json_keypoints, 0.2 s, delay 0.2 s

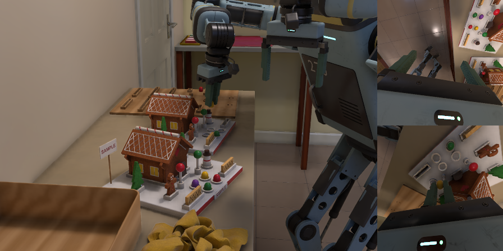R 435 -122 105, 6 -13 -99, 89 46 0, 16. L 401 272 265, 0 0 -100, 64 -77 0, 110. Base. Camera 920 1105 501, -30 -89 -34, -95 32 -1
{"right": {"points": [427.7, -106.6, 223.9, 419.2, -130.8, 105.3, 451.5, -114.1, 105.1]}, "left": {"points": [400.5, 271.8, 385.2, 442.4, 221.6, 265.3, 359.3, 321.6, 265.0]}, "base": [0.0, 0.0, 0.000]}

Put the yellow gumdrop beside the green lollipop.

{"right": {"points": [431.6, -92.8, 174.7, 429.6, -117.3, 55.9, 455.8, -94.8, 55.9]}, "left": {"points": [400.6, 271.7, 384.9, 442.4, 221.4, 265.1, 359.3, 321.4, 264.7]}}
